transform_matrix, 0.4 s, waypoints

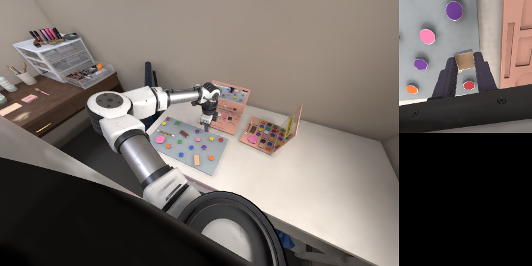R 688 195 72, 1 0 -100, 100 8 1, 25. Base. Camera 239 32 622, 56 27 -78, 43 -90 0
matrix: -0.079 0.997 0.006 0.688 0.997 0.079 -0.002 0.195 -0.003 0.005 -1.000 0.072; gripper: 0.025
base: 0.000 0.000 0.000

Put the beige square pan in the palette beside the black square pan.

matrix: -0.007 1.000 0.000 0.830 1.000 0.007 -0.003 0.101 -0.003 0.000 -1.000 0.058; gripper: 0.021
